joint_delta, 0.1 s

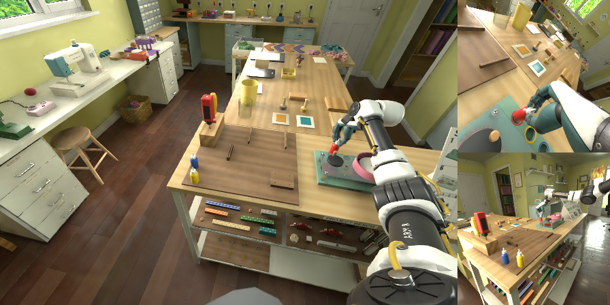R joints 34 56 56 52 -65 -12, 472 -694 97, 0 0 -100, 95 -30 0, 10, tips 16 32 124, 23 58 125, 7 55 124, -10 43 56, -22 42 51. Torso joints 390. Base. Head -23 42. Camera 75 -39 617, 67 -28 -69, -39 -92 0

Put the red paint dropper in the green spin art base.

R429522558515548538490t501513496i499493498m499494497r500500500l500500500 B500500500
